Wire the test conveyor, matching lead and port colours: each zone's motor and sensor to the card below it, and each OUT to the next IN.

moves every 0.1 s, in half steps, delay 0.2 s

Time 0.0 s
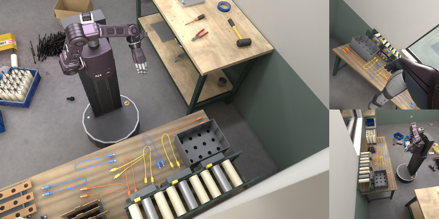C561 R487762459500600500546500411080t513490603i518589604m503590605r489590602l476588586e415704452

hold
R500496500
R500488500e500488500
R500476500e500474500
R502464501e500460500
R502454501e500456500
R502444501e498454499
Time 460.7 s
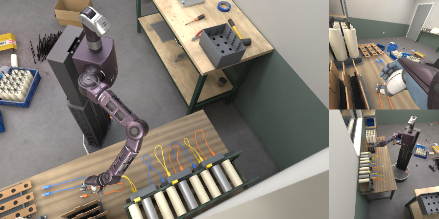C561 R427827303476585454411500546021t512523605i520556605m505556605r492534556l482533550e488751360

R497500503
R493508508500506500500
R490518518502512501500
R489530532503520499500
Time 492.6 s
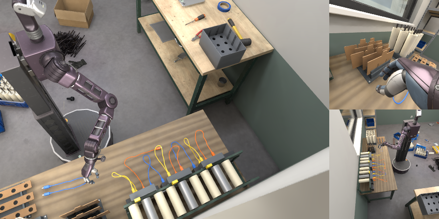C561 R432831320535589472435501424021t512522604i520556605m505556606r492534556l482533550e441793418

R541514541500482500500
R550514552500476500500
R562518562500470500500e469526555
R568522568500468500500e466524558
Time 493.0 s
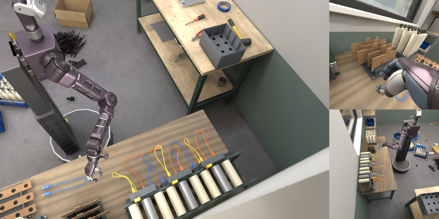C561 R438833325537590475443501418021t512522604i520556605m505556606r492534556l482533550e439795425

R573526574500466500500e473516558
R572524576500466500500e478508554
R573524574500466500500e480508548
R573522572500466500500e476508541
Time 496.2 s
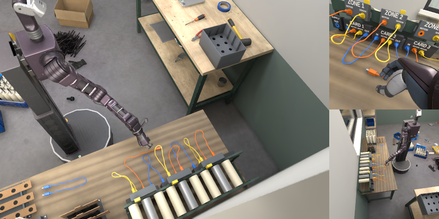C561 R505860386541590515534500406021t512522604i520556605m505556606r492534556l482533550e425805439

R541516490
R535508471
R525504462
R516510465
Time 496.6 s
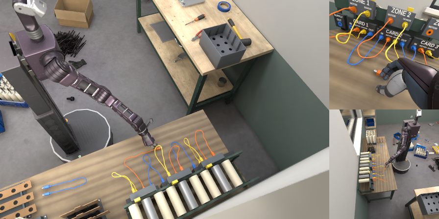C561 R512863387541590514534500406021t512522604i520556605m505556606r492534556l482533550e431802435

R510518476m501502500
R504522489
R499522496m501510504
Rm501513506
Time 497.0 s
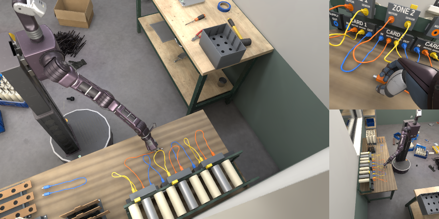C561 R516865380541590514534500406017t512522604i520556605m505549602r492534556l482533550e436798425

R495518503m500516508
Rm500518509
Ri500501500m500520509
Rm500523510
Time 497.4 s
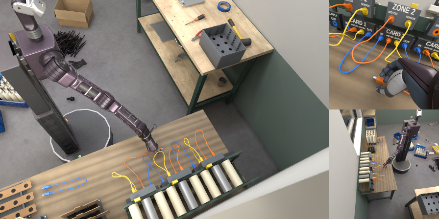C561 R517866379542590514534499406016t512522604i520556605m505546599r492534556l482533550e437797422

R495514503m500525510
R495506503m500527510
R496500501m500529510
R496494501m500527508
R499492497e499500508
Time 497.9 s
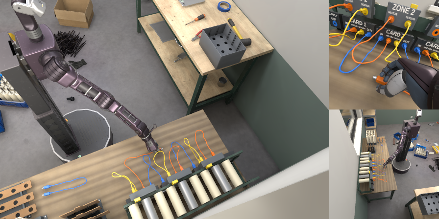C561 R517865380541590514533499406019t512523604i520556605m505552603r492534556l482533550e437798424

R504492493500496500500m500503501e505494497
R505490491500496500500m500492499e508492488
R502496492m500487498
R502502494500498500500m500487497
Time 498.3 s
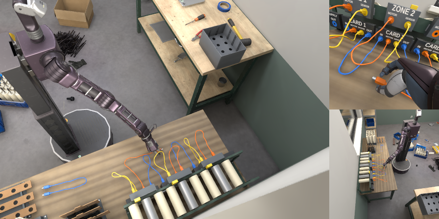C561 R517864378540590515534500406031t512522604i520557605m505575610r492534556l482533550e437798425

R501508498m500489497
R498514499i500499500
R497514501
R497512501
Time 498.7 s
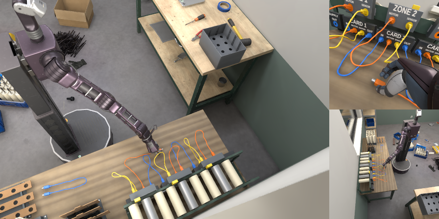C561 R518864377540590515536500407023t512522604i520557605m505559607r492534556l482533550e438797422

R497510501
R497508501
hold
Ri500501500
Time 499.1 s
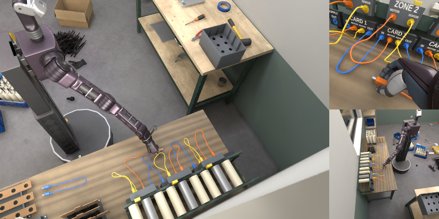C561 R518868377540590515536500407021t512522604i520556605m505556606r492534556l482533550e439795419

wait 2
Rt500504500i500495500m500495500
hold
R499500502t500505500i500495500m500495500
Rt500504500i500494500m500495500
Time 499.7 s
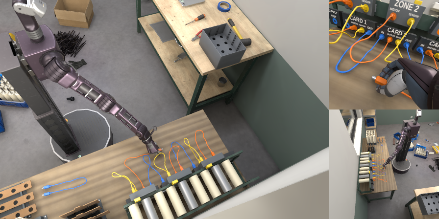C561 R518868377540590515536500407020t512523604i520555605m505556605r492534556l482533550e439795418

Rt500499500i500494500m500495500
Rt501506499i499496499m500497499
Rt502516495i498493497m500493497r500500498l500500499
Rt502524492i498490496m499490495l500500498
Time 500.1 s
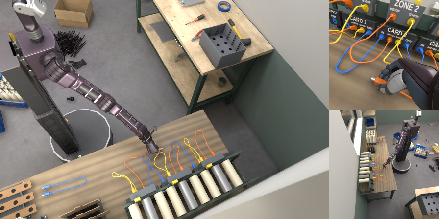C561 R518868377540590515536500407012t512525605i520550606m505551606r492534556l482533550e439795418

R494496506t502524491i498489495r500500497
R489486515l501500498
R483478532t502519493i498490496m500491496r500500498l501500498
R476474549t502516495i499492498m500492497r500500498
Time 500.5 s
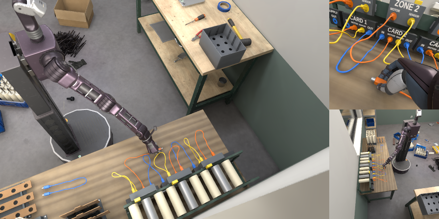C561 R517868378540590515536500407010t512527605i520549605m505550605r492534553l482533548e438797421

R472470554500508500500t502517494i499491497r500500498l500500498
R473464552500518500500t503520493m499491496r500500498l500500498e484500589
R479462539500528500500t503522492i498489496m499489495r500500498e502482583
R489464522500534500500t503523491r500500498l500501498
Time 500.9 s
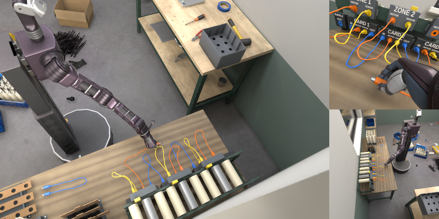C561 R513862387540590514533500406010t512527605i520549606m505550606r492534551l482533546e432800438

R498466508500538500500r500501498
R499466502500538500500i498488495
R499466504500538500500t503521492i498489496r500501499l500501499
R499464504498538499500t502518494i499490497m500491496r500501499
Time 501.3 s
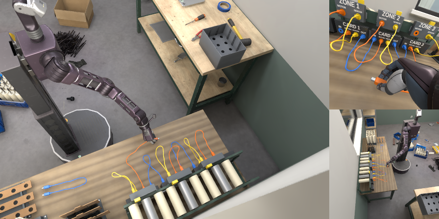C561 R511856391543590506513500401010t512527605i520549606m505550606r492534549l482534544e435796447

R499464504498538499500i499491497
R499466502500536500500t502517494
R497470501500532500500i498492497r499501499
R499474502500528500500
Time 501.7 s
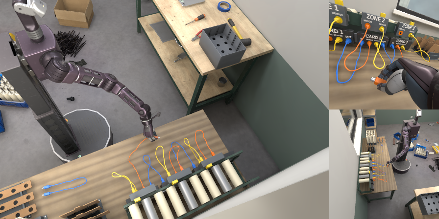C561 R511849391543590494486500401010t512527605i521549606m506550606r492535548l482535543e439791450

R499478502500524500500
R497482501500518500500
R497488501500512500500
hold
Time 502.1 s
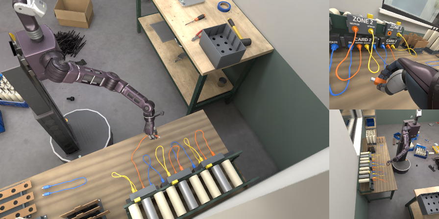C561 R511844391541590485466500406010t512527605i520549606m506550606r491536547l482535543e442787450

hold
hold
B503496500
B510487500
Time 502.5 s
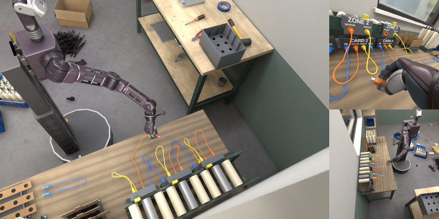C561 R511842391540590483461500408010t512527605i520549606m506550606r491536547l482535543e444786450

B519474501
Rt503517494 B527463501
B530458502
B528461501
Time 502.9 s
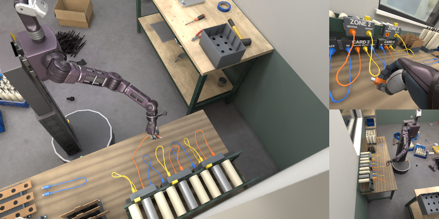C561 R516841389540590483461500408010t512527605i520549606m506550606r491536547l482535543e449786447

B520472501
B511486500
hold
hold
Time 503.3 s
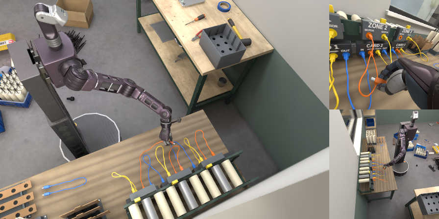C561 R536844381539591484461500408010t512527605i520549606m506550606r491536547l482535543e467786440

hold
hold
hold
hold
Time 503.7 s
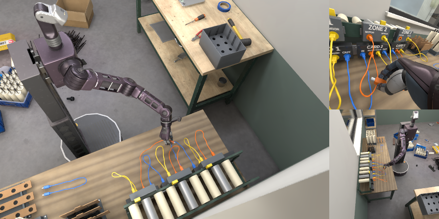C561 R535842382540590483462500408010t512527605i520549606m506550606r491536547l482535543e467786440

hold
hold
hold
hold
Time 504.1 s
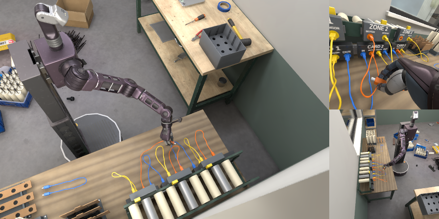C561 R536842381540590483462500408010t512527605i520549606m506550606r491536547l482535543e468786440

R485496489500506500500
R470492476500512500500
R456488460500518500500
R447486449500522500500
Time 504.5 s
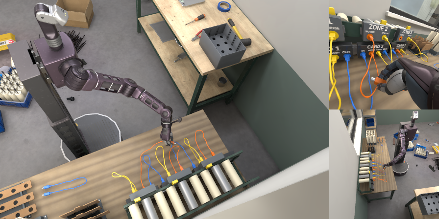C561 R535842380540590483460500408010t512527605i520549606m506550606r491536547l482535543e468786440

R439482436500526500500t504517494
R431480429500532500500
R425480425500534500500
R426480423498534499500t503518494
